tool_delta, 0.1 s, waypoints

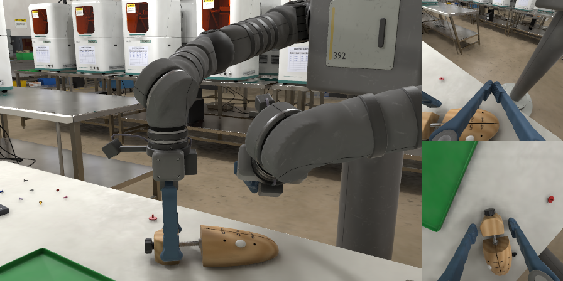R -68 323 625, 0 100 0, -9 0 100, 76. L 87 251 695, -2 52 85, 100 7 -2, 0. Camera 1160, 0 24 97, 100 0 0

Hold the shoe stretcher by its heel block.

R500500502500501499500 L500500500
